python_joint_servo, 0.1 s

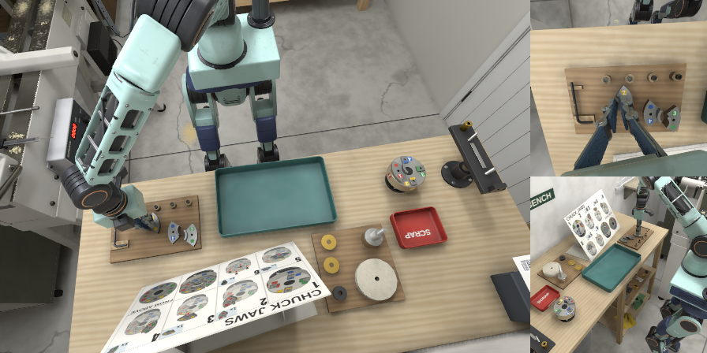R joints 4 52 -40 94 40 50 108, 485 -279 42, -1 -1 -100, -22 98 -1, 9. Torso joints 414. Base. Camera 742 29 809, -41 5 -91, 16 99 -2
arm.servo_j([0.062, 0.911, -0.696, 1.635, 0.704, 0.867, 1.880])
arm.gripper.move(0.009)
torso.move(0.414)
base.move(0.000, 0.000, 0.000)

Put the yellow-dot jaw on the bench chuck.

arm.servo_j([0.042, 0.866, -0.714, 1.650, 0.681, 0.885, 1.878])
arm.gripper.move(0.000)
